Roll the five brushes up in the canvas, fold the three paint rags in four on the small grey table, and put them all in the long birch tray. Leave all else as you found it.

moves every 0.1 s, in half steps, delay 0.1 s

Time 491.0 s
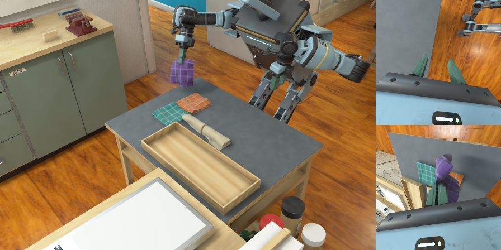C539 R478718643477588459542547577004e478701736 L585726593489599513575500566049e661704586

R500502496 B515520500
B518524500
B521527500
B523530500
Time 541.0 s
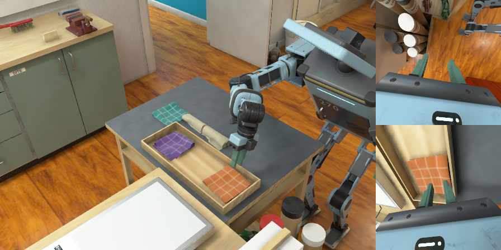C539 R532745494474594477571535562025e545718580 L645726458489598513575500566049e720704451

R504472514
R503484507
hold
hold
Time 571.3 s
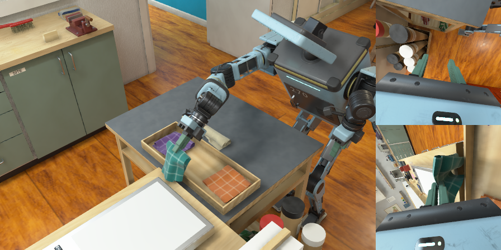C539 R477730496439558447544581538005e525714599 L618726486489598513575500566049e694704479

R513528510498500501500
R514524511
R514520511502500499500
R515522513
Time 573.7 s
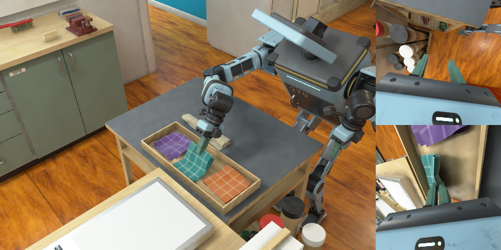C539 R498748514459584464563555555005e518722609 L618726486489598513575500566049e694704479

R514510511510500489500
R514510511510500489500
R511508510509500490500
R510508509507500491500e500494500
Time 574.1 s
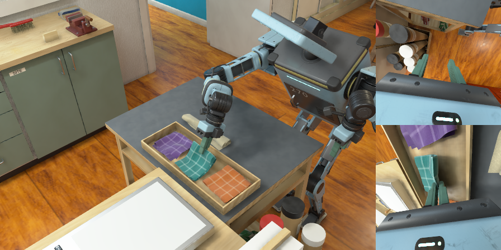C539 R501750517466589470567545559005e519722608 L618726486489598513575500566049e694704479

R509506507506500493500
R507504506505500496500
R503502503503500497500
hold
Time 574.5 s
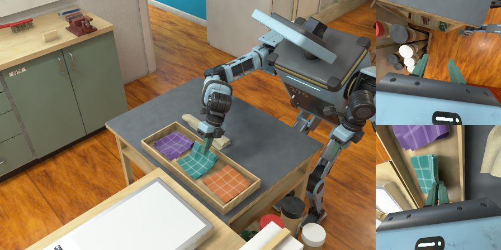C539 R502751518469591473569541560005e519721607 L618726486489598513575500566049e694704479

hold
R501506502
R503512501501500497500
R503516503503500497500
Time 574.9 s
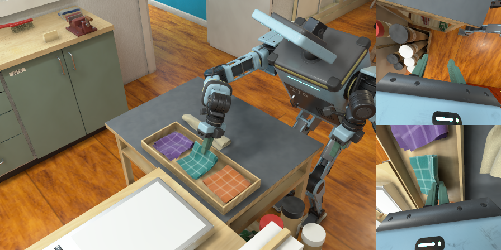C539 R503752518470591473569540560005e519721608 L618726486489598513575500566049e694704479

R503518503505500496500
R503520503505500496500
R503520503504500494500
R503516503
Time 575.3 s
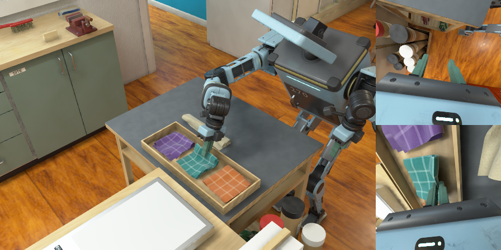C539 R503756519472593476570536561005e519723607 L618726486489598513575500566049e694704479

R503514501503500497500
hold
hold
hold
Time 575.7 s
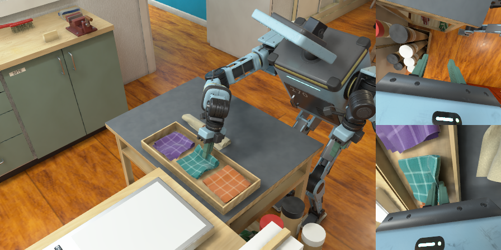C539 R504758519474594478571534562006e520724607 L619726486489598513575500566049e694704479

R501502502500500500510
R502500504500500500508
hold
R503496503500500500506
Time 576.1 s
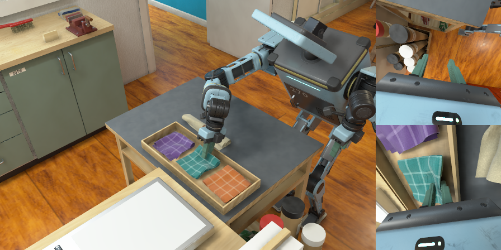C539 R504758519474594478571534562014e520725607 L618726486489598513575500566049e694704479

R505496502
R503496503500500500503
R503490503
R503482503
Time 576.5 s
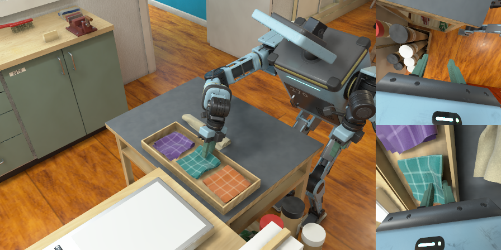C539 R505757520474594478571534562022e519724607 L618726486489598513575500566049e694704479

R503476501
R503472503
R502466510
R501462517500500500503
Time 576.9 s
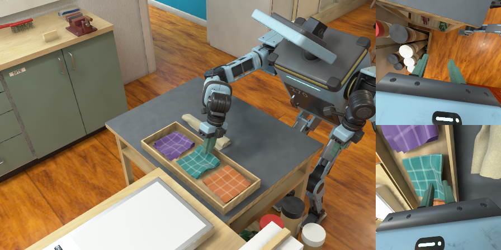C539 R505752521474594478571534562022e519722607 L618726486489598513575500566049e694704479

R501460522e489478516
R501460523e488476518
R501462522
R502472519
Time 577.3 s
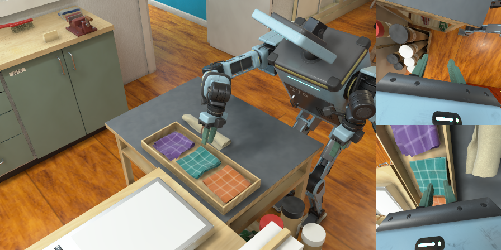C539 R506743525474594477571534562025e517718610 L618726486489598513575500566049e694704479

R498484512
hold
hold
hold
R502500499
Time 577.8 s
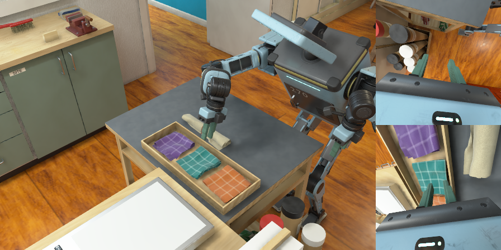C539 R506740527474594477571534562025e516716612 L618726486489598513575500566049e694704479

hold
R502500499
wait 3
R499498503500494500503 L495500504
R499498507500488500505 L491500508500500500503
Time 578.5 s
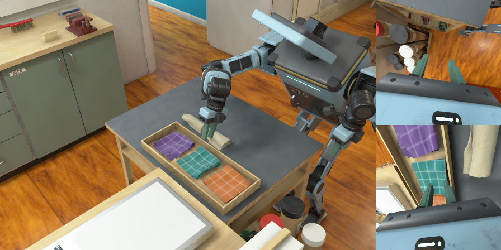C539 R506740527475594477570534563028e516716612 L618726486489598513575500566049e694704479

R497498512502484499500 L486502513498500501500
R494500516502480499500 L482502514
R495498518502478499500 L480500515499500503500
R495498519502476499503 L479500516
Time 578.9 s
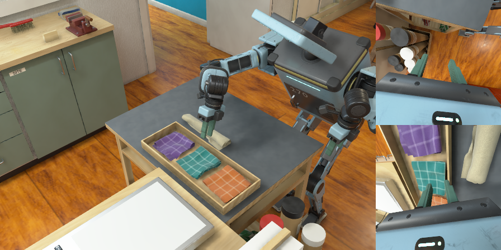C539 R505739531478594475560533573030e514717616 L614726489488598512575501566052e691703478

R494496520503474501500 L479502518
R494498522503472501500 L478502519499500503500
R494496522504470498500 L474500520
R495496524504468498504 L474500520499500503503
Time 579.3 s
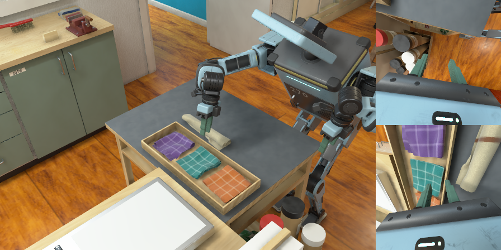C539 R504739535484595473543532584033e512718621 L609726493486598512575503566052e686703477

R494496527504466500500 L473502523496500502500
R492498527504466500500e490496528 L471502524
R492498527504464498500e491498530 L469502524499500503500
R493496529504464498504e492498527 L469502524499500503500
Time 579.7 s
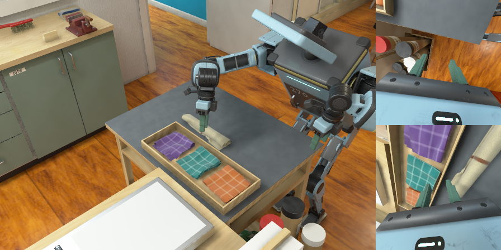C539 R502738541491596472520529594037e509718627 L603727498485598510575505566055e680701477

R493496529504462498500 L468502527497500503500
R493496529504462498500 L466502528
R493498529504462500500 L465502526499500503500e470486502
R493498529504462500503 L467502525499500503500e469488503
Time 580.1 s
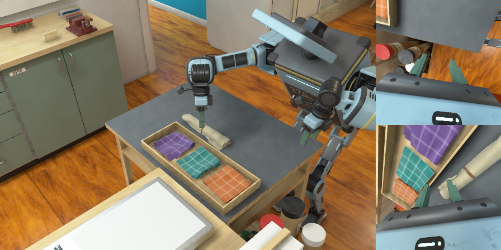C539 R501737547499596473496527596041e508718631 L596727503484598508575507566055e675700476

R495496528504462498500 L468500527497500503500e466494502
R494496531504462498500 L466502528497500503503e462494503
R494498531504462500500 L464502527e465490504
R495498528503462501504e496488515 L464502527499500503500
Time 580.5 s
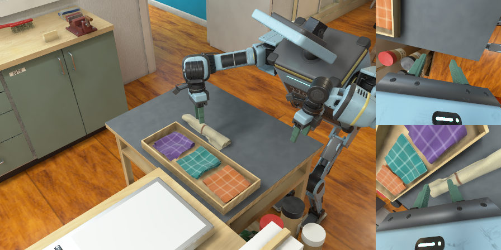C539 R499737553506597477468524592044e507717634 L589728508482598507575509566058e667698477

R496496526502464499500e496484517 L466502528
R496498526504464498500e497482514 L466502528497500503500
R495500524504466500500e498478516 L465502526
R495498524503468501503e497478514 L467502525499500503500
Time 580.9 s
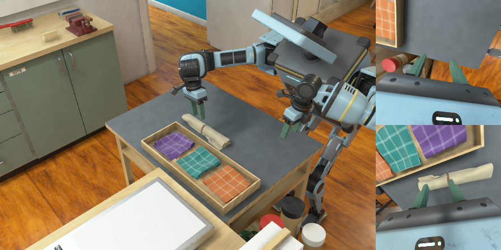C539 R498736559512598482442521579048e506713639 L580728515480598505575512566058e657695479

R496500521502468504500e498488512 L467502525499500503500
R497504519500468509500e498500516 L467504525497500503503
R496506517498468510500e497504514 L467506523
R496506517498468512503e497500514 L465508526498500501500
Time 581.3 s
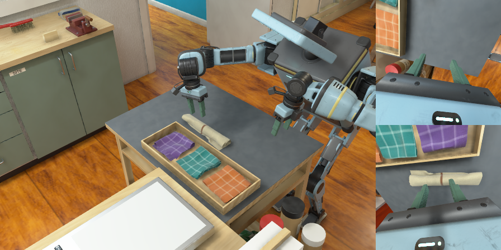C539 R497737563511598485426519564051e506712641 L574729519478598504574514565061e651694480

R498504516497468512500 L462508528499500503500
R498506516497468512500 L459510527497500503500
R496508517498466512500 L457512527
R496508517498464512503 L456514530496500502500
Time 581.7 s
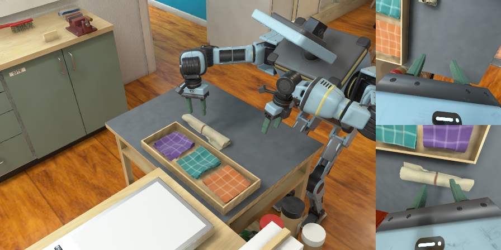C539 R497738567506599485411512544054e506713645 L565731525477597502574516565061e642694483

R496510517498464512500 L456516530
R498510516497466512500 L456516530497500503503
R498510516496466511500 L454516531
R498510516496466511503 L454516529
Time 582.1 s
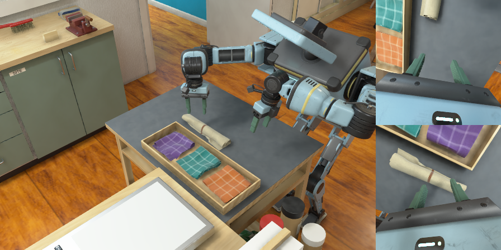C539 R496740570501599484402504518057e505714650 L556734531476597500574518565064e632694488

R497510514498466512500 L454516529496500502500
R499510513498466512500 L454516529
R500510515498466512500 L454516531497500503500
R497510514497466512503e501500528 L454518529
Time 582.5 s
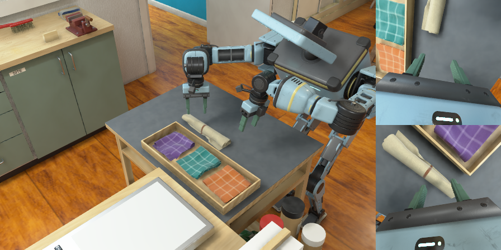C539 R495743574497598482401495489060e505716656 L544738538475597498574521564064e620696496

R499508513496468511500 L456518528499500503500
R499508513498470510500 L456516528497500503503
R498510512498472510500 L459516527
R500508511498472510503 L461516526498500501500
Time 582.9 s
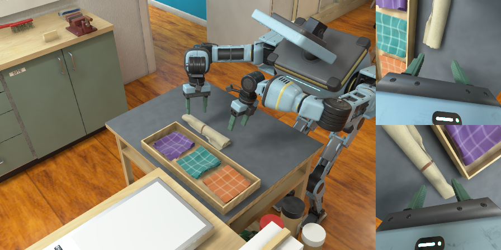C539 R495744576494598479406487469063e505717660 L535741543473596496573523564067e614697501

R498508512498472510500 L462514523498500501500
R498508512500474509500 L463514525497500503500
R500508509499476507500 L467514523
R501506508499478507500 L469512520498500501503
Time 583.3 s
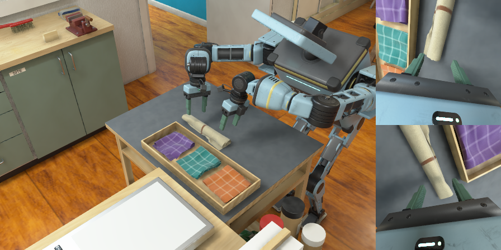C539 R495746579491597476415480451066e506718664 L527744548472596495573524564067e607698509

R500506509499480507500 L472512516498500501500
R499506507498482505504 L474510516
R500506504498486505500 L478508514
R500504504500488504500 L483506512499500503500
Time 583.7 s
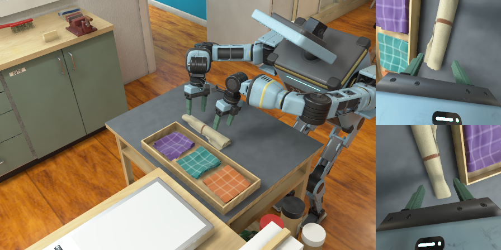C539 R495747580490596473424476440070e506719668 L521747552472596494573525564070e602700515

R500502504499492503500 L492504506
L496500502
hold
hold
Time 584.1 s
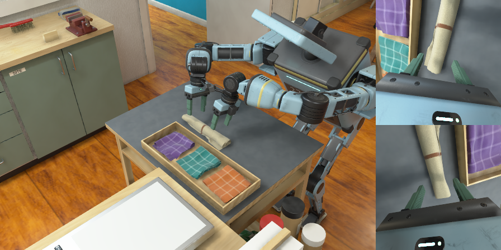C539 R495748581490596472427474436070e507720670 L519747553471596494573526563070e601701517

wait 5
R497500499
hold
R500500500
hold
R500502500 L500502500
R497512497503500497500 L497512497503500497500
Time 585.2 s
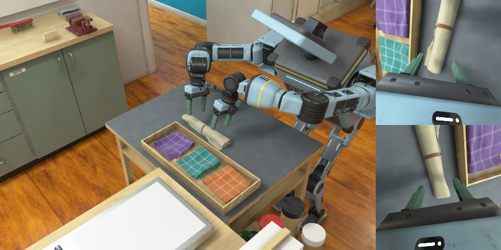C539 R495748581490596472427474436070e507720669 L519747553471596494573526563070e601700517

R491522493506500493500 L491524493506500493500
R490532491508500492500 L487534490507500491500
R491534493509500492500 L490536491507500491500
R496530495508500492500 L494530496508500492500
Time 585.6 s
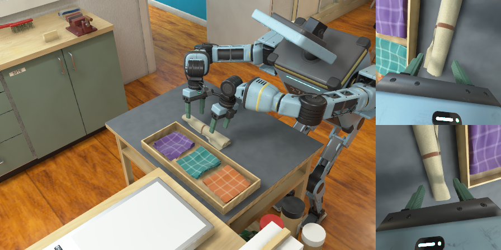C539 R493752580494597476426479436070e506721667 L518752551475597497574521564070e599704518

R499524498504500494497 L497524499504500494497
R500522500503500497500e500498500 L500522500503500497500
R500520500503500497500e500498500 L501520502503500497500
R500516500503500497500e500506496 L502516499503500497500
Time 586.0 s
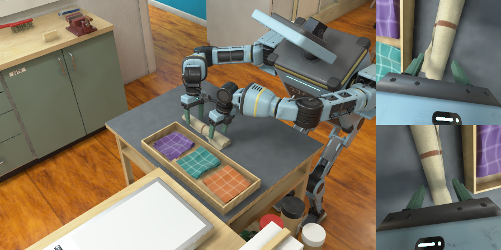C539 R492758579498598480426485435067e506722664 L517758551480598501575515565067e598708520

R500514500e500508496 L500514500
L500508500502500499500
hold
hold
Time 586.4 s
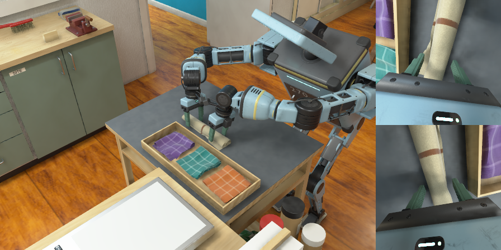C539 R492761579500598482425488434067e506723664 L517761551482598503575512565067e598709520

hold
R500500500500500500496 L500500500500500500496
hold
R500500500500500500497 L500500500500500500497
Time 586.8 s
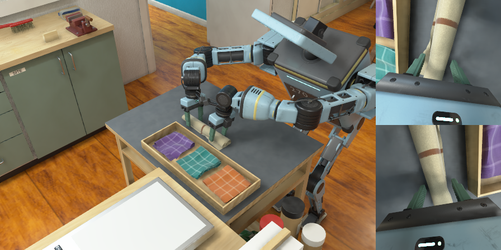C539 R492761579500598481425487434063e506723664 L517761551482598503575512565063e598709520

hold
R500502500500500500496 L500500500500500500496
L500502500
R500502500500500500497 L500502500500500500497
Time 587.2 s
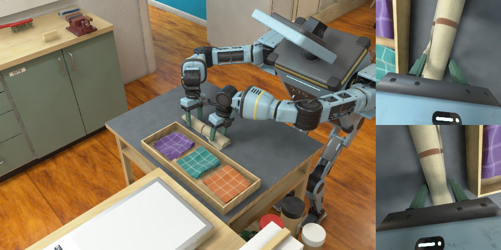C539 R492761579500598481425487435056e506723664 L517761551482598503575512565056e598709520

R500500500
R500500500500500500496 L500500500500500500496
hold
R500500500500500500496 L500500500500500500496
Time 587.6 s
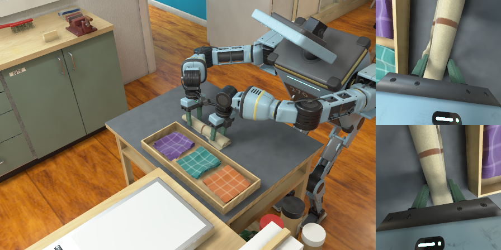C539 R492761579500598481425487435049e506723664 L517761551482598503575512565049e598710520

hold
R500502500500500500495 L500502500500500500495
hold
hold
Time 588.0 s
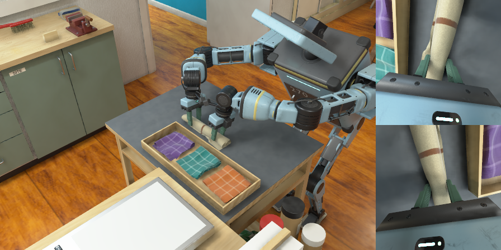C539 R492761579500598481425487435040e506723664 L517761551482598503575512565040e598710520

hold
R500500500500500500496 L500500500500500500496
hold
R500500500500500500497 L500500500500500500497
hold
